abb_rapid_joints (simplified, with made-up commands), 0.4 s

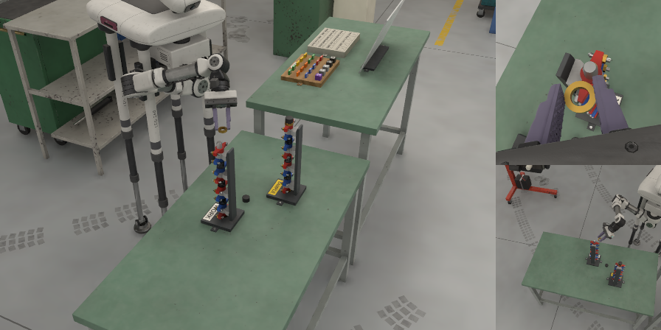R joints 83 109 -62 111 -104 92 67, 728 -241 381, 56 -42 -71, -60 -80 0, 30. Torso joints 524. Base. Camera 1991 -1237 1354, -61 54 -58, 67 74 -2
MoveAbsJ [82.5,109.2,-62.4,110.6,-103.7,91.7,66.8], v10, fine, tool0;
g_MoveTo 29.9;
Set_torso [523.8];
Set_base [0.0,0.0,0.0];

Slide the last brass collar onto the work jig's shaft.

MoveAbsJ [82.2,107.6,-65.0,106.2,-106.4,88.6,63.1], v150, fine, tool0;
g_MoveTo 0.0;
Set_base [-0.1,-0.1,0.0];
